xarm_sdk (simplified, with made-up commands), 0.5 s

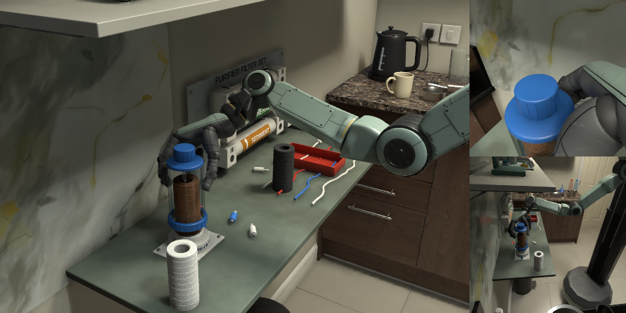R 773 -135 165, 6 64 -77, 100 -8 0, 70, tips 19 11 149, 31 100 150, 8 101 150, -14 51 67. Camera 511 745 646, 16 -89 -42, -98 -17 0
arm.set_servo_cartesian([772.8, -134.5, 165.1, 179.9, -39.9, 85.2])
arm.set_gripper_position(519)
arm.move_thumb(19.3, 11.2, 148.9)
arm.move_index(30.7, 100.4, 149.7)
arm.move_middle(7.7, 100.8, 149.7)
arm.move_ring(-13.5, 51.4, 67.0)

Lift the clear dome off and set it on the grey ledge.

arm.set_servo_cartesian([770.1, -134.0, 271.1, 180.0, -39.6, 74.4])
arm.set_gripper_position(411)
arm.move_thumb(21.0, 37.8, 145.9)
arm.move_index(29.7, 86.7, 148.8)
arm.move_middle(7.7, 89.2, 147.9)
arm.move_ring(-13.5, 50.5, 67.5)
